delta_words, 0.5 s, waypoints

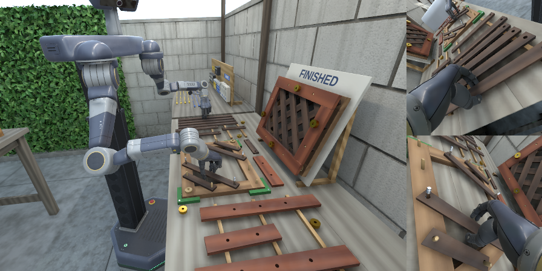R 3 505 685, 2 100 0, 60 -1 80, 41, tips 15 19 125, 24 74 125, 6 75 125, -10 40 66, -22 39 59. L -15 511 1383, 0 100 0, -12 0 99, 26, tips 15 -26 124, 24 -67 125, 6 -67 125, -10 -42 56, -22 -42 51. Base. Camera 536, -2 43 90, 100 4 0

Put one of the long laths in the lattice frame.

R right 1 up 3 away 1t500501500i500500500m500499501r500501500l500499500 L up 51 near 7 cw 1 close 15t501488498i499506499m500506498r500501501l501501501 B500500500
